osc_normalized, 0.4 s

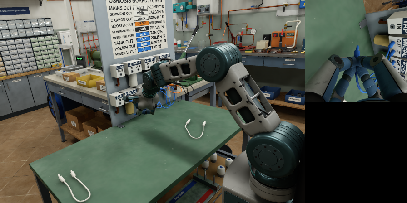R 623 66 146, 64 -26 -73, 15 -88 45, 1, tips 0 -8 158, 11 0 158, 0 12 157, -13 0 157. Base. Camera -109 712 538, 67 -66 -34, -72 -69 -8

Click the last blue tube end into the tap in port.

[0.172, -0.015, 0.069, 0.588, -0.272, -0.457, 1.00, 0.000, 0.000, 0.000, 0.000, 0.000, 0.000, 0.000, 0.000, 0.000, 0.000, 0.000, 0.000, 0.000, 0.000, 0.000]
